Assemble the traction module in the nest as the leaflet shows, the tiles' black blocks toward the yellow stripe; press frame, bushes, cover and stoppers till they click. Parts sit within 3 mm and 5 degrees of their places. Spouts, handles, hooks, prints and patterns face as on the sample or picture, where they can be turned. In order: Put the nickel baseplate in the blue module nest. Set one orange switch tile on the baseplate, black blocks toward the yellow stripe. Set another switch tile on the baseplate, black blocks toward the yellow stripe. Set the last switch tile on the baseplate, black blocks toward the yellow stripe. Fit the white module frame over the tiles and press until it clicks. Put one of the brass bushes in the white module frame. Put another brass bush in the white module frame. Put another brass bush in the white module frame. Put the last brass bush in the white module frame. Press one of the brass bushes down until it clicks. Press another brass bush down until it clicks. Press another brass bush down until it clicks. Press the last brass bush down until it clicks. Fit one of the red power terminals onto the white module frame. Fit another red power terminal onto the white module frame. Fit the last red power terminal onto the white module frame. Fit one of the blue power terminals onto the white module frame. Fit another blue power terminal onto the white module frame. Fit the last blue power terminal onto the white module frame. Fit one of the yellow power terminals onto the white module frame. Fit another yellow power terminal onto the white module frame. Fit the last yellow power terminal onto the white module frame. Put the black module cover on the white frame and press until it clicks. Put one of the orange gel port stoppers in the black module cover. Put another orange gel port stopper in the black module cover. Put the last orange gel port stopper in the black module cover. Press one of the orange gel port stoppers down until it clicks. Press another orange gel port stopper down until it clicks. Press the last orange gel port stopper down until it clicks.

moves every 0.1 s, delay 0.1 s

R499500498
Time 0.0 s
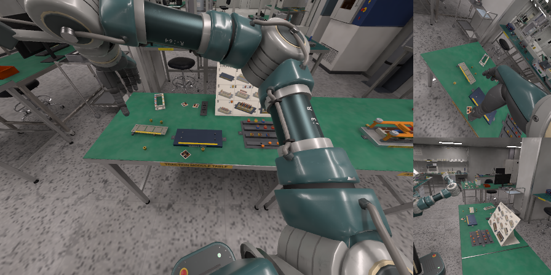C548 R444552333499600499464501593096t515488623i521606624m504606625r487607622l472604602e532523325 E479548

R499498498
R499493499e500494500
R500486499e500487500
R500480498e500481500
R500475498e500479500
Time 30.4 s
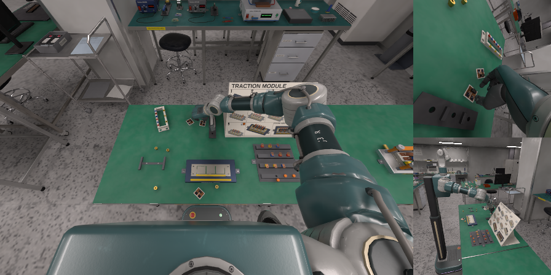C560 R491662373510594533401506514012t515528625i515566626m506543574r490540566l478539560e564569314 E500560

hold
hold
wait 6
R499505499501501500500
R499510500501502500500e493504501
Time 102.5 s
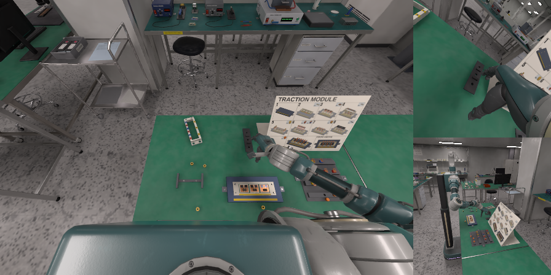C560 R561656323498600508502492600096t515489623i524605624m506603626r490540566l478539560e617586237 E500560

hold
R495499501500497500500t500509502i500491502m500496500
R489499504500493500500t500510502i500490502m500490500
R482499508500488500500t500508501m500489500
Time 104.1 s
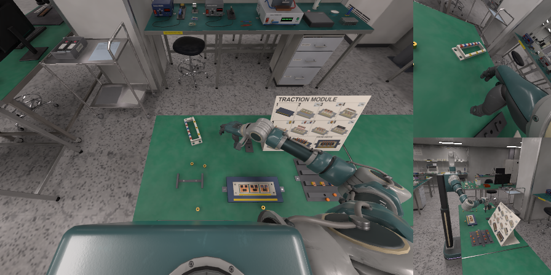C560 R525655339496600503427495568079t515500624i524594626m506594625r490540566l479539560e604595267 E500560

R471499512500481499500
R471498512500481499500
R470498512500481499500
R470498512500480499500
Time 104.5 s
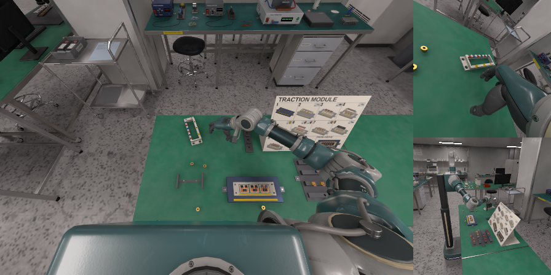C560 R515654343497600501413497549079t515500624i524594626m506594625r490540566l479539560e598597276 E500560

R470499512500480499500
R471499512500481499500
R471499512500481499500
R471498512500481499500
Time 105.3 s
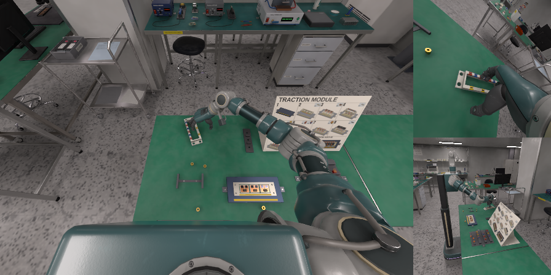C560 R491654354499600500400499494079t515500624i524594626m506594625r490540566l479539560e569597299 E500560

R476502509500484499500
R477504509500486499500
R479507508500487500500
R485512505501491500500
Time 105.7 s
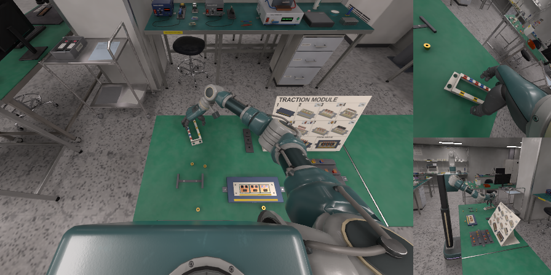C560 R483656358500600499403500475079t515500624i524594626m506594625r490540566l479539560e557595304 E500560

R491514502501495500500
R497510500501498499500
R499504499
hold
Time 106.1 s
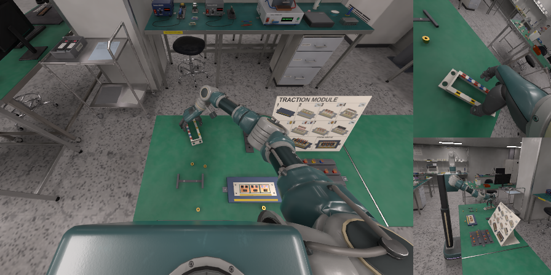C560 R480660359500600500405500468079t515500624i524594626m506594625r490540566l479539560e548595306 E500560

R499500499500500500500
R499499499
hold
hold
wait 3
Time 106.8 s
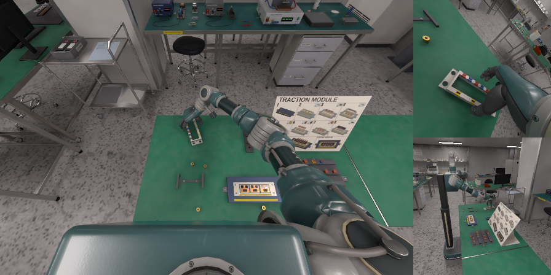C560 R480660359500600500405500468079t515500624i524594626m506594625r490540566l479539560e548595306 E500560

R499505500
R498511500500501500500
R498513500
R498511499
R499510499
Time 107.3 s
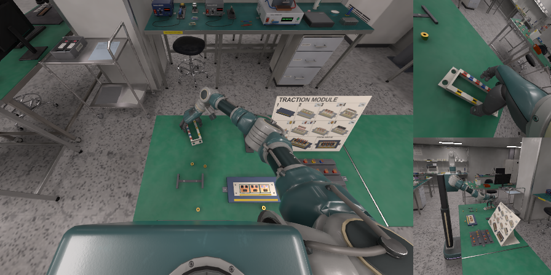C560 R479664360500600500405500469079t515500624i524594626m506594625r490540566l479539560e546596306 E500560

R500509499
R500505499
R499502499
hold
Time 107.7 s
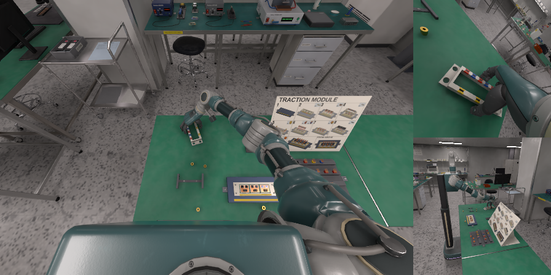C560 R480667360500600500405500469079t515500624i524594626m506594625r490540566l479539560e543597305 E500560

hold
Rt500502500i500499500m500497500
Rt500505500i500497500m500495500
Rm500495500
Rt500505500i500497500m501495500
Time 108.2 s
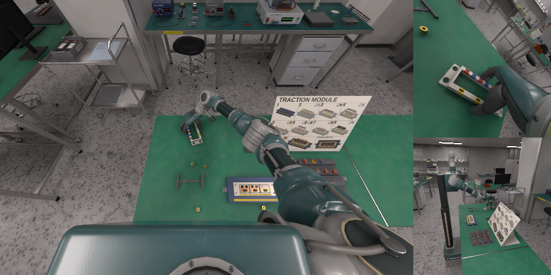C560 R479668360500600500405500469075t515502624i524592626m506591625r490540566l479539560e543597305 E500560

Rt500504500i500497500m501495500
Rt500504500i500497500m500495500
Rt500504500i500497500m500495500
Rt500504500i500497500m500495500
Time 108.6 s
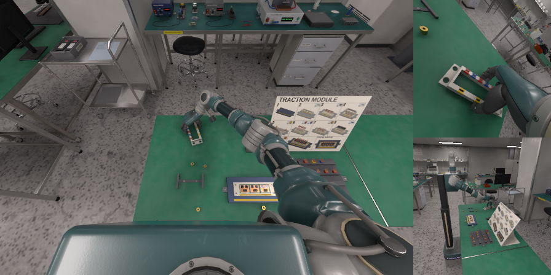C560 R479668360500600500405500469063t515508624i524588626m506584625r490540566l479539560e543597305 E500560

Rt500499500i500497500m499500500
Rt500499500i500496500m500501500
Ri500496500
Ri500496500
Rt500502500i500500499m500499500
Rt500507500i500499500m500496500r500500499l500500499
Rt500513500i500496500m500494499r500500497l500500497
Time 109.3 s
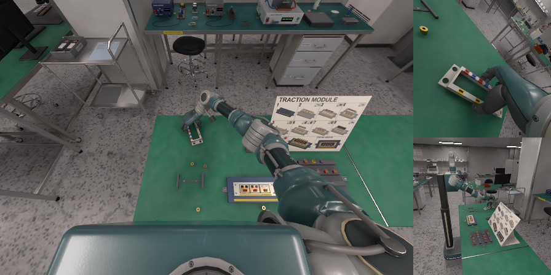C560 R479668360500600500405500469060t515508624i524583625m506584625r490540566l479539560e543597305 E500560

Rt501513499i499494500m500494499
R499499498t501513499i499492500m500492499r500500497l501500497
Rr500500497
Rl501501498
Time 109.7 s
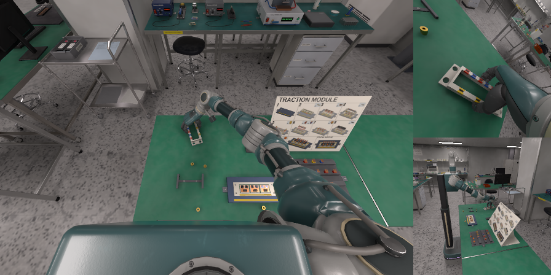C560 R479668360500600500405500469057t515510625i523583626m506582625r490540562l479539556e543597305 E500560

Rt500513499i500493499r500500497l500501498
hold
R499498499r500501497l500500498
R499494499
R500488499r500501498l500501498
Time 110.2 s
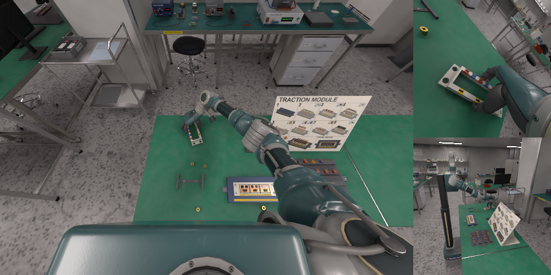C560 R479667359500600500405500469057t515510625i524582625m507582626r490541558l479540553e544597305 E500560

R500480499e510492504
R500474499
R499473499t501514499r500501499l500501499
R499478498
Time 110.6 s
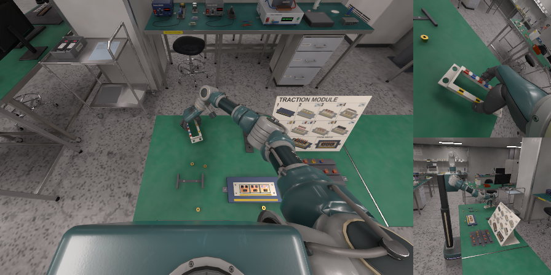C560 R479659360500600500405500469057t515510625i524582625m507582626r490541557l478541551e547595306 E500560

R499487499
R499495499r499501499
hold
hold
B497498500
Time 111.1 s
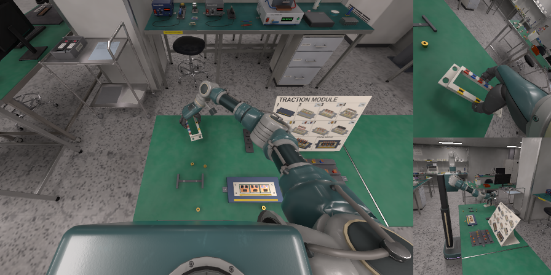C560 R479654360500600500405500469057t515510625i524582625m507582626r490543556l478542551e550593307 E500560

B490492500
B479484500
B467475500
B457468499
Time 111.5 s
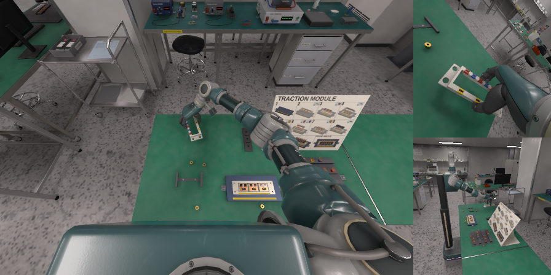C561 R480655359500600500405500469057t515510625i524582625m507582626r490543556l478542551e551593306 E500560

B451463499
B448461499
B448461500
B450462500
